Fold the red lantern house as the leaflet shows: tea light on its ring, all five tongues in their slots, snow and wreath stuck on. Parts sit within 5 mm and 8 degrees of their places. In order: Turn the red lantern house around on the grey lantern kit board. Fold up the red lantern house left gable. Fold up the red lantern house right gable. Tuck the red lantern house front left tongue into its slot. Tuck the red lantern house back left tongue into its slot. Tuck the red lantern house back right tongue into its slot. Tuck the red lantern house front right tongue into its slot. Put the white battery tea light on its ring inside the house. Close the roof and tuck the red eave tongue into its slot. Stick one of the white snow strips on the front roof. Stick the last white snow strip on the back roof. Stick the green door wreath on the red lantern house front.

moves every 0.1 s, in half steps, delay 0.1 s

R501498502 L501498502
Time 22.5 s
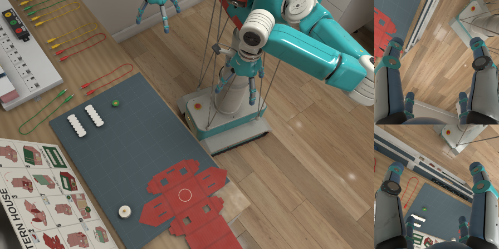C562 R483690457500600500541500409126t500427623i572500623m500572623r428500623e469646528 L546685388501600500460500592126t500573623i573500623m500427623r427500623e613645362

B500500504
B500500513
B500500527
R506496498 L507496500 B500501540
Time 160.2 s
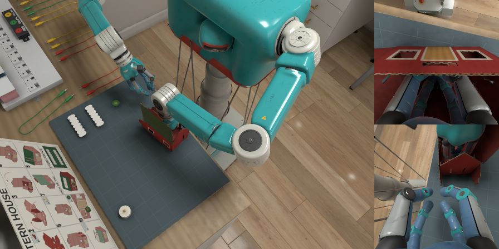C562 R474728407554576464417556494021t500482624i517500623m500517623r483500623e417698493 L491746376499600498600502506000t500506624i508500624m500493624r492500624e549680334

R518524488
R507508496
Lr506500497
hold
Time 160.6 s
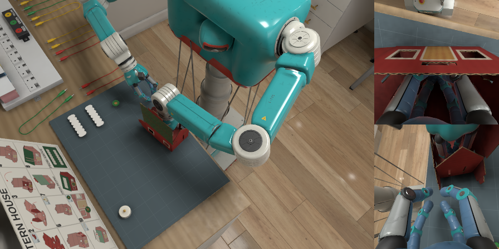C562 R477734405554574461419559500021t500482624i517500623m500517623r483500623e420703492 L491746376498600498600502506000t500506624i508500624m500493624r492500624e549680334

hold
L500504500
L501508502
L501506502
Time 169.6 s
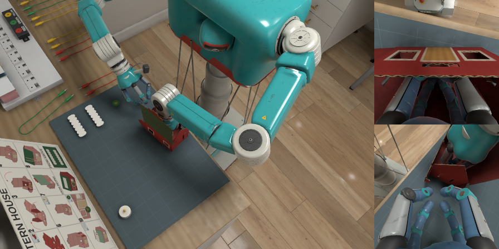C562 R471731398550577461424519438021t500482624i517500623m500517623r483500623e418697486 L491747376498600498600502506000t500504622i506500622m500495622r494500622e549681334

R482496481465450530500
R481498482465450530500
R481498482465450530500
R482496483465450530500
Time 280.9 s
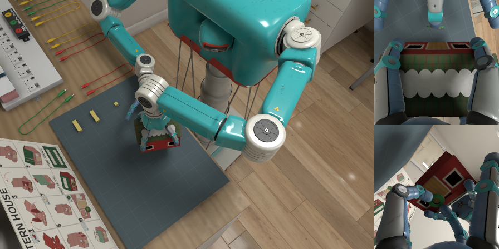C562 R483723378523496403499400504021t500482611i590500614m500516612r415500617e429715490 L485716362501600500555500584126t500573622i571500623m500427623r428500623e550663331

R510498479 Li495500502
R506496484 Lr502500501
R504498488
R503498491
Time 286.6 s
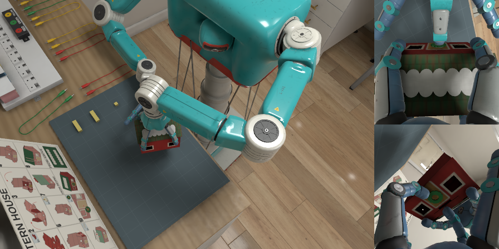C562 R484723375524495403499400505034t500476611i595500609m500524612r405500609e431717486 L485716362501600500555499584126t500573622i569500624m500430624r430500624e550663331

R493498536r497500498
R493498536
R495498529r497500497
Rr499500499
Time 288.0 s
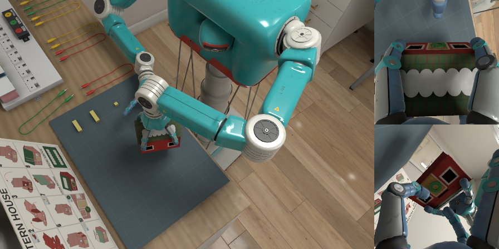C562 R482724382524495403499400505034t500476611i596500609m500524612r404500608e430717495 L485716362501600500555500584126t500573622i569500624m500430624r430500624e550663331

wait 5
R499498510e494494506 L502498499503500501500
R497496521 L502502499
R494490530 L502508499504500502500
R493484536 L502514499506500501500
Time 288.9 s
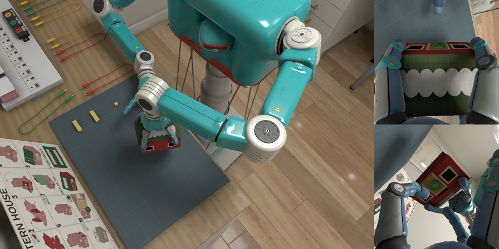C562 R482723384524495403499400505034t500476611i596500609m500524612r404500608e429716496 L485717361500600501555499584126t500573622i569500624m500430624r430500624e551663331

R495476532 L502522499
R496468527 L503530501
R496464522 L501536502
R497464521 L501538502
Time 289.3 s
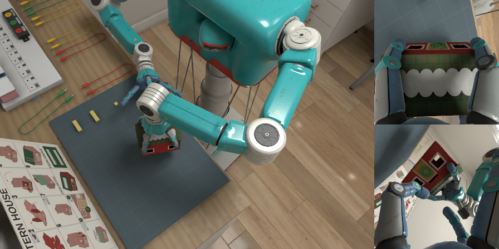C562 R480719391523495403499400505034t500476611i596500609m500524612r404500608e426713502 L485722361500600504555497584126t500573622i569500624m500430624r430500624e552667330

R498470518 L501540502
R499478513 L501536502
L501532502
R501494502 L502526499
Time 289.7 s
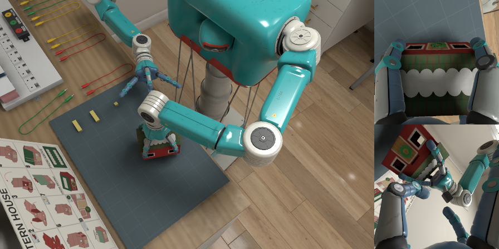C562 R479713395523495403499400505034t500476611i596500609m500524612r404500608e423708504 L485731361500600504555497584126t500573622i569500624m500430624r430500624e552673331

L503520501
L501516502
L501510502
L500506500
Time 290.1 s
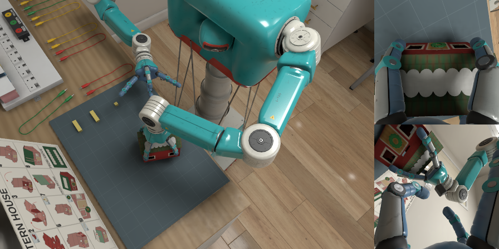C562 R479713395523495403499400505034t500476611i596500609m500524612r404500608e423708504 L485736361500600504555497584126t500573622i569500624m500430624r430500624e552675331

L503504501
hold
hold
L502502499
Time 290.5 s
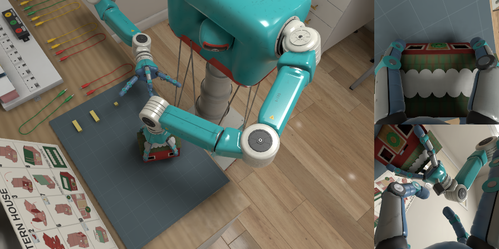C562 R479713395523495403499400505034t500476611i596500609m500524612r404500608e423708504 L485737361500600504555497584126t500573622i570500624m500430624r430500624e552675331

hold
R509502499502502499500e499500488
R524508493504508495500e506512472
R542516487507514493500e522532457
R557524484508518490500e541550449 Lt500499501
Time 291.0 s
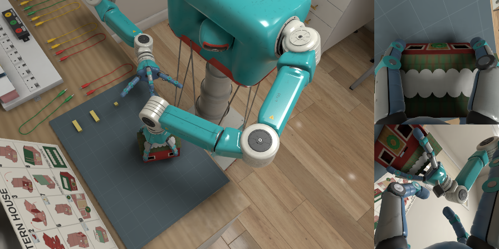C562 R481714394521496402497400504034t500476611i596500609m500524612r404500608e423709501 L485737361500600504555497584126t500573622i570500624m500430624r430500624e552675331

R563528482509520489500
R565530483509522489500
R559526485509518489500
R544518487507514493500
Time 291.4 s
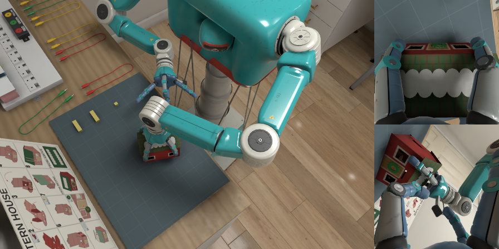C562 R494720390507501400490401498034t500476611i596500609m500524612r404500608e435721491 L485737361500600504555497584126t500573622i570500624m500430624r430500624e552675332

R528510491504510495500e535524477
R512504497e514508488
Re501502497
Lt500499500
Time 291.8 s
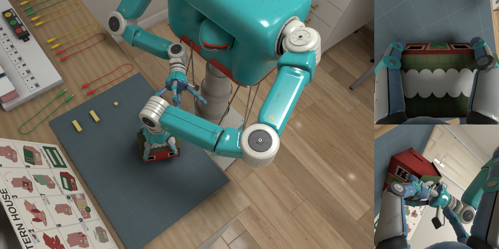C562 R500723388499504400485401496034t500476611i596500609m500524612r404500608e443728486 L485737361500600504555497584126t500573622i570500624m500430624r430500624e552675332

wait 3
R500498500
hold
hold
L503500501i498500501m500502501
Li500500501m500500501r500500501
Lt500502500i501500500m500499500r498500500
Lt500503499i502500499m500498499r497500499
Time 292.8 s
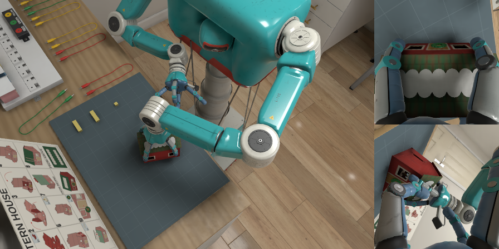C562 R500723388499504400485401496034t500476611i596500609m500524612r404500608e443728486 L485737361500600504555497584126t500573622i572500624m500427623r429500624e552675331

Lt500505498i502500498m500498498r496500498
Lt500508496i507500496m500493496r492500496
Lt500514490i518500488m500482488r484500489
R500498500 L500492500t500511492m500486491r486500491
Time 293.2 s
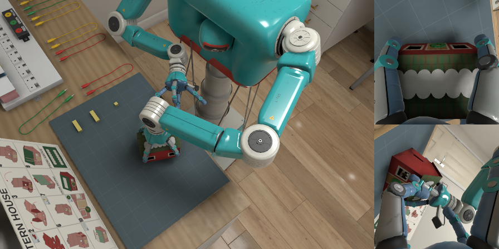C562 R500723388499504400485401496034t500476611i596500609m500524612r404500608e443728486 L485737361500600504555497584126t500580619i576500621m500423621r424500621e552675331

R492498503 L501472502i510500493
R482496505 L501446502t500502499i503500498m500497498
R471496507 L501422502
R465496509 L506410498e503446493
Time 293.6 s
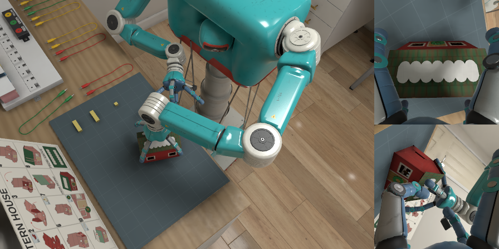C562 R497723389499504400485401496034t500476611i596500609m500524612r404500608e442727487 L485730361500600504555497584126t500589612i589500613m500411613r412500614e552673331

R463496510 L523412492t500499500
R461498509 L544422483
R462498508 L566440473500500500500
R462496508 L577454468
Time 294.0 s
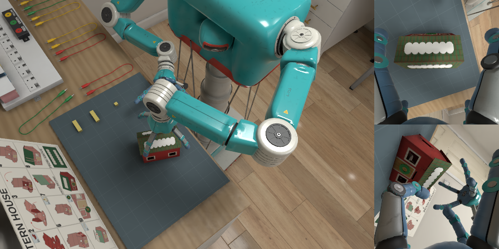C562 R489723390499504400485401496034t500476611i596500609m500524612r404500608e436723492 L492713359500600504555497584126t500588613i589500613m500411613r412500613e557662328

R463496510e474476522 L583462466
R463496510 L583464469
R469498508 L567470475
R479498504 L550478481
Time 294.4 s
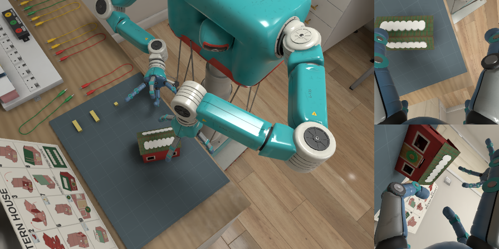C562 R481723392499504400485401496034t500476611i596500609m500524612r404500608e431718497 L509705352499600504555497584126t500588612i589500613m500411613r412500613e574657323

R488498503 L525488491
hold
L500498500
hold
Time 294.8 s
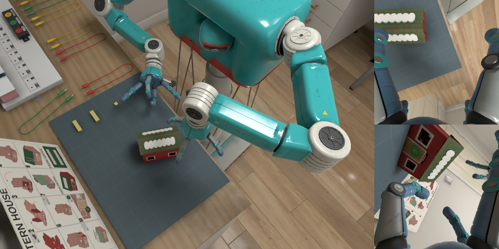C562 R478723393499504400485401496034t500476611i596500609m500524612r404500608e430717499 L513703350500600504555497584126t500588612i589500613m500411613r412500613e581655323

hold
hold
L501498502
hold
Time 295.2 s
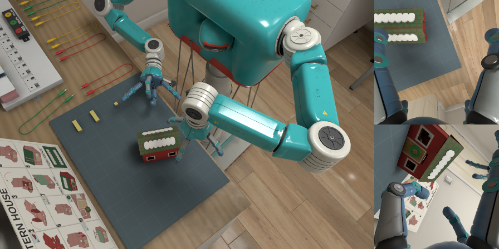C562 R478723393499504400485401496034t500476611i596500609m500524612r404500608e430717499 L513703350500600504555497584126t500588612i589500613m500411613r412500613e581655323

hold
hold
hold
hold
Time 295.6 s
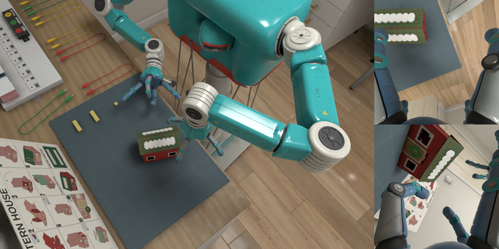C562 R478723393499504400485401496034t500476611i596500609m500524612r404500608e430717499 L513703350500600504555497584126t500588612i589500613m500411613r412500613e581655323

done
